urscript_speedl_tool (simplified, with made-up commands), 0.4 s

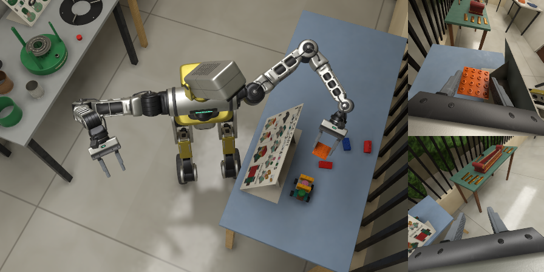R -398 1425 516, 35 57 -74, -90 0 -43, 50. L 445 1630 677, -42 58 -70, -86 0 52, 63. Base. Camera 1914, -4 91 42, 100 4 0

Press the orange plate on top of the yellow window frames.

right: speedl(in_tool([0.000, 0.000, 0.000, 0.00, 0.00, 0.00]), a=5)
right: rq_move(139)
left: speedl(in_tool([-0.062, 0.000, 0.117, 0.11, 0.00, -0.08]), a=5)
left: rq_move(133)
set_base([0.000, 0.000, 0.000])
